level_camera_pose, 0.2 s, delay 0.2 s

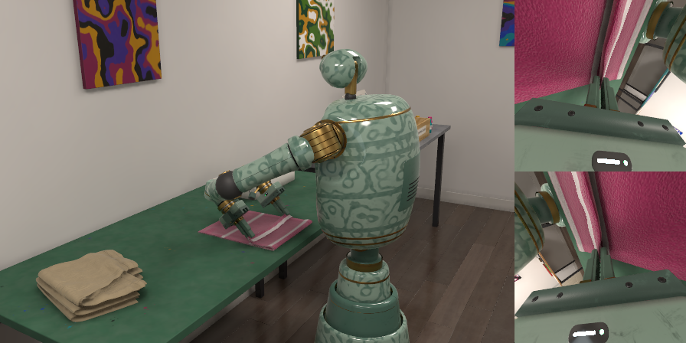R 94 733 1974, 59 72 -37, -61 70 37, 4. L -46 732 1751, 59 71 -38, 61 -70 -37, 5. Base. Camera 764, -1 27 96, 100 3 0
R524683743559572463439570537004 L489683688559571462561430463005 B500500500

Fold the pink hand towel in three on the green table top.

R523685744560571463439570537000 L488684688560571462560429463007
